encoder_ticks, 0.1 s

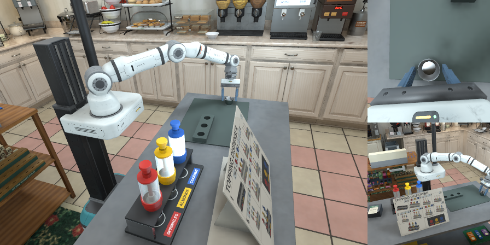R joints -44 75 39 -16 79 130, 609 446 38, 4 -34 -94, -99 -16 1, 69. Torso joints 546. Base. Camera 799 -819 690, -31 78 -54, 94 33 -6
1547,2899,2494,1864,2941,3523,69,546,0,0,2048

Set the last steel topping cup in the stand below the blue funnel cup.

1547,2900,2492,1864,2942,3523,47,546,0,0,2048
